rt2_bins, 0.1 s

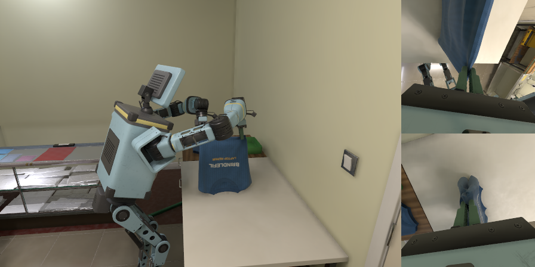R 576 -263 332, 12 -6 -99, -42 -91 1, 6. L 370 -164 334, -20 -42 -88, -37 -80 47, 7. Base. Camera -340 -1368 875, 47 81 -34, 86 -50 -1

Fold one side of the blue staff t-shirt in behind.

0 132 136 117 129 127 128 245 132 137 118 132 128 128 244 128 128 128
